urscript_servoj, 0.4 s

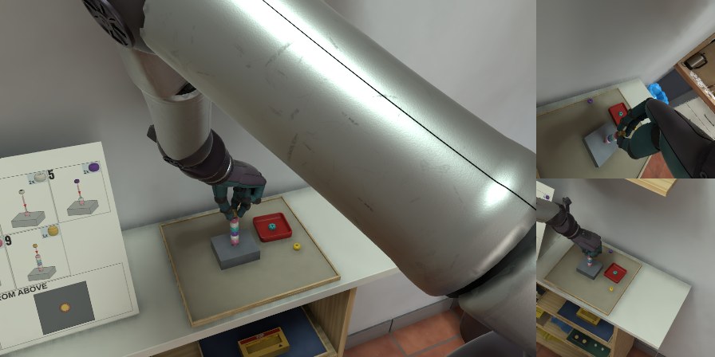R joints -25 63 -31 85 -18 32 100, 616 -62 119, 1 0 -100, 29 -96 0, 4, tips 15 35 124, 24 55 126, 6 53 125, -10 43 56, -22 42 51. Torso joints 809. Camera 70 244 630, 67 -47 -57, -56 -83 2
servoj([-0.4381, 1.1070, -0.5355, 1.4847, -0.3190, 0.5546, 1.7472])
rq_move(244)
set_thumb([0.015, 0.035, 0.124])
set_index([0.024, 0.055, 0.126])
set_middle([0.006, 0.053, 0.125])
set_ring([-0.010, 0.043, 0.056])
set_little([-0.022, 0.042, 0.051])
set_torso([0.809])

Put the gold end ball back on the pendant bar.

servoj([-0.3762, 1.2407, -0.5470, 1.1513, -0.0664, 1.1018, 2.0450])
rq_move(238)
set_thumb([0.014, 0.033, 0.124])
set_index([0.024, 0.057, 0.126])
set_middle([0.006, 0.056, 0.125])
set_ring([-0.011, 0.042, 0.056])
set_little([-0.021, 0.042, 0.051])
